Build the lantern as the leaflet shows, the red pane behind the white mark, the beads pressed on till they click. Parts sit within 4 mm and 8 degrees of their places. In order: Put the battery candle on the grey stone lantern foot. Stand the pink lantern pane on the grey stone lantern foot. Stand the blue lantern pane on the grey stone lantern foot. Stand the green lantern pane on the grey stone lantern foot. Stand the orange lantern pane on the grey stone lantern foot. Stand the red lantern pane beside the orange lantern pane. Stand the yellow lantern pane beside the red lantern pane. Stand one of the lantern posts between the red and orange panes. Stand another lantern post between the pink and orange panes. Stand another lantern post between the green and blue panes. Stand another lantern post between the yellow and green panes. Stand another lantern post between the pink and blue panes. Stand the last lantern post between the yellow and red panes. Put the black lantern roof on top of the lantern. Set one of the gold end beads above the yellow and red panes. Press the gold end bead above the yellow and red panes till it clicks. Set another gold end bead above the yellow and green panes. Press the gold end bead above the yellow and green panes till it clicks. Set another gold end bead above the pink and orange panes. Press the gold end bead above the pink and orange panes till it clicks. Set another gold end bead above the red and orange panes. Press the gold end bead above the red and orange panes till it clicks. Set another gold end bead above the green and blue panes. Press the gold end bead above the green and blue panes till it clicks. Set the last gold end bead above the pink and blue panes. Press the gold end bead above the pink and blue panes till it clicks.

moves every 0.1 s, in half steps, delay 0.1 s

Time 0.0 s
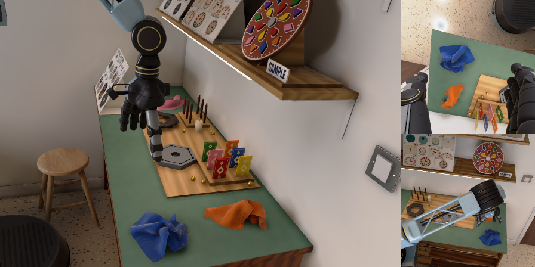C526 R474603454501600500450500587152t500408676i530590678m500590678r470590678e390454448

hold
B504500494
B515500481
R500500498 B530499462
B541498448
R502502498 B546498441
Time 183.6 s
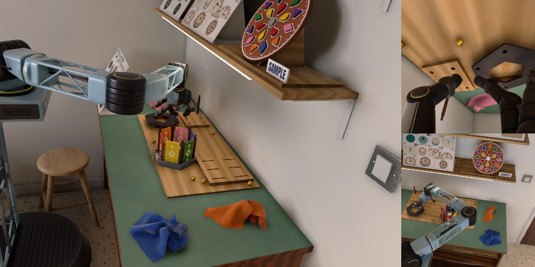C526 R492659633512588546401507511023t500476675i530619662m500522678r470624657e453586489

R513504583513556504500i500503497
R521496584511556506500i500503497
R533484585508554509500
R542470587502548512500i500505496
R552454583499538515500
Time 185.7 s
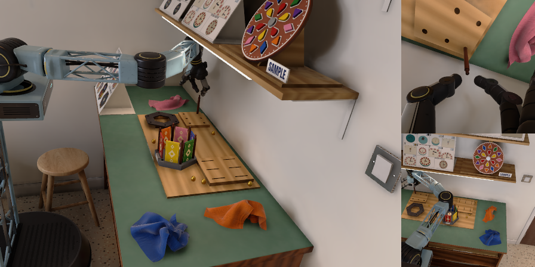C526 R514642676521593531432491573023t500476675i530622659m500522678r470624657e463583545

R500534500t500502500i500502498m500498500
R498530500t500504500m500496500
R500522500
R500514500t500504500i500503497m500496500
R500508498t500504500m500496500
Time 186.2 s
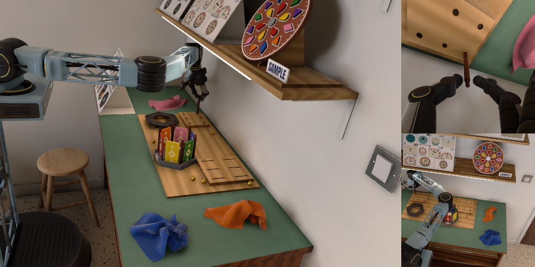C526 R514650676521593531432491573017t500478675i530621660m500519678r470624657e463586545

Rt500504500m500496500
Rt500504500m500496500
Rt500504500m500496500
Rt500501500m500497499
R500498500t500507497i500501499m500487495r500495504
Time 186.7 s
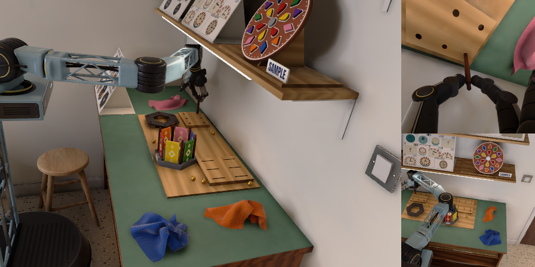C526 R514651676521593531432491573009t500483676i530621660m500515678r470624657e463587545

R500482500t500513494i500497502m500478489r500493506
R500462498t500516493i500493505m500476488r500493506
R491460487502500498500t500516493i500493505m500476488r500492506e502488481
R482472471503500495500i500496503r500492506e499494455
R468488443506500491500i500499501r500492506
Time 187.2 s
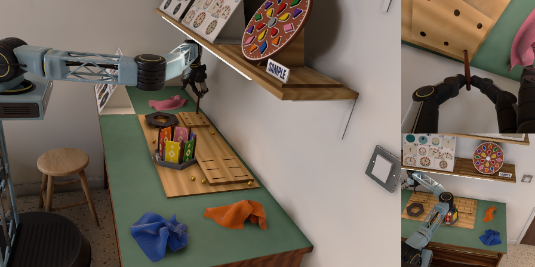C526 R513645675522592531432491573005t500484675i530609670m500513677r470615665e463584544

R455490419507500486500r500492505
R446488405511500484500i500501499r500492505
R443492399511500484500r500493504e483504365
R443496399509496486500r500493504e473510367
R443496399507492486500i500497502r500494503e468508370
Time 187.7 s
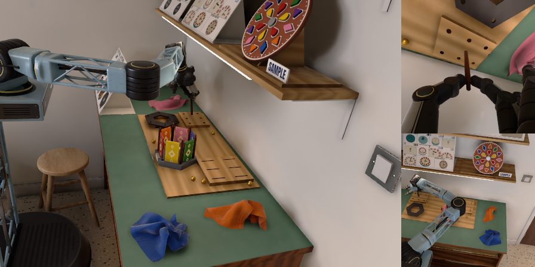C526 R501642654534586538431495572005t500484675i530608670m500513677r470604672e461583516

R443502397504486487500i500495503r500495502
R446494397502480487500
R448500396498472490500i500498501r500496502
R450500396496468491500i500498501e441498379
R453500397492462491500
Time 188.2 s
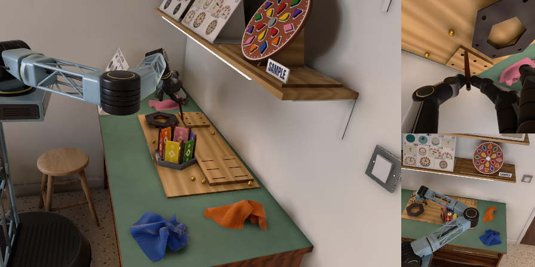C526 R488642628537581546420502560005t500484675i530603673m500513677r470597675e451584484

R453500397490458492500e430482394
R455504399487454495500i500498501r500499500e429480402
R457500398485452497500e430480414
R461494398485450499500e429474420
R461500398484450501500e433482430
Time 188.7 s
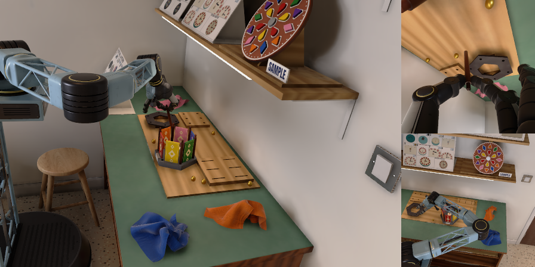C526 R474642599522584550403513521005t500484675i530601674m500513677r470594676e429579453

R467498397482452504500i500498501e439488441
R469496396483454507500e445490452
R473494395484454511500e451494457
R475494395482454514500e461494467
R481494394483456516500e471494479
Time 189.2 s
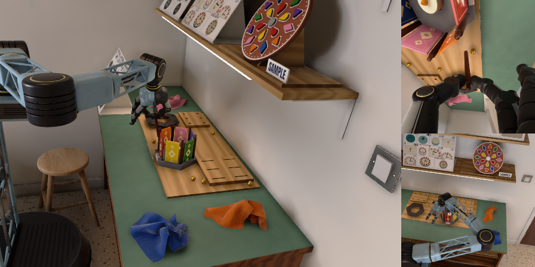C526 R466641575501590544402509484005t500484675i530600675m500513677r470595676e417577441

R487494395483456518500e481496486
R505492395485454517500e493494495
R525494399487452517500e510492508
R551498418490456512500e529498523
R569498439493462507500e541504531
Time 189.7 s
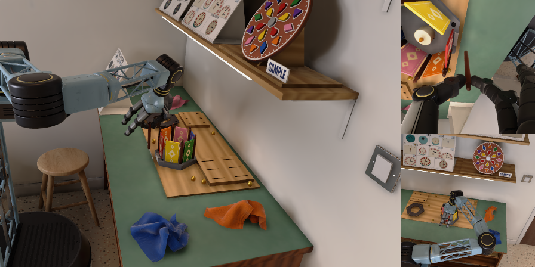C526 R466640549475593528415494447005t500484675i530599675m500513677r470595676e412577437

R571504459496470503500
R562508471496478501500
R542512483498486500500
R521514494
R508510498
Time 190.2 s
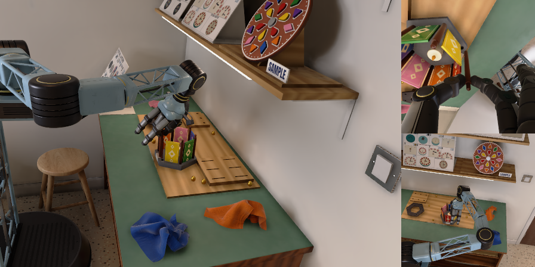C526 R480642540468592521428491431005t500484675i530599675m500513677r470595676e419578444

hold
R502500502500500498500
R500500502
hold
R500500502
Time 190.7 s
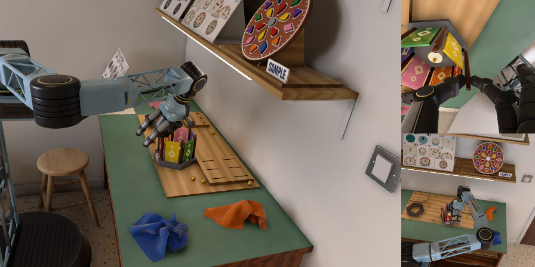C526 R480643540469593520428491431005t500484675i530599675m500513677r470595676e420579444

R505502505
R507504507
R508504509
R507506507
R505506503
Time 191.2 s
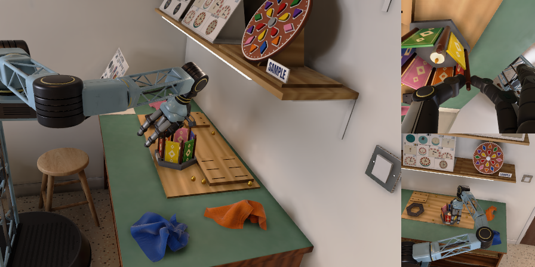C526 R482643541469593520428491431005t500484675i530599675m500513677r470595676e421579445

R502508502
R500510500
R500512500
R500512500
R500512500
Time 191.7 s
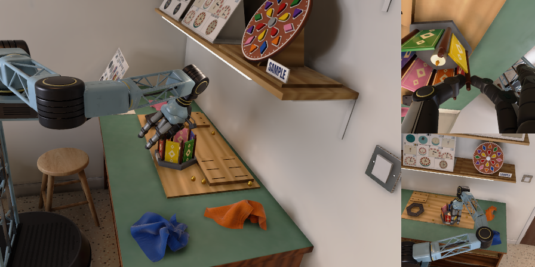C526 R482646542469593520428491431005t500484675i530599675m500513677r470595676e422580445

R500512500
R500512500
R500510498
R498506500
hold
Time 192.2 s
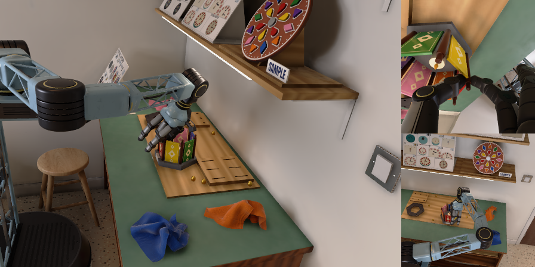C526 R482649541469593520428491431005t500484675i530599675m500513677r470595676e422582445

R500500500
hold
hold
Rt500509497m500487495
R500502500t500501500m500499500
Rt500499500m500501500
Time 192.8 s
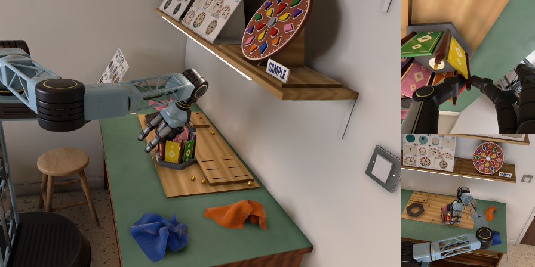C526 R482649541469593520428491431006t500484675i530599675m500513677r470595676e422582445

R500502500
Rt500499499m500500499
R498498500m500500499
Rt500495500m500504500e500506500
R500494500t500493500i500512493m500507500r500514492
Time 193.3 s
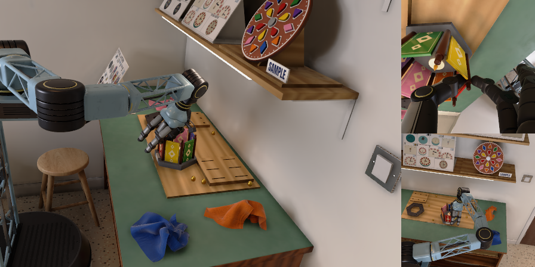C526 R482649541469593520428491431010t500482675i530599675m500516677r470595676e422582445

R500486502i500518488r500520489
R500476502t500497501i500519487m500504501r500520488
R498468500i500512491r500517488
R498462502t500497501i500509493m500503501r500511491
R493460514500502498500t500494500m500506500r500508494
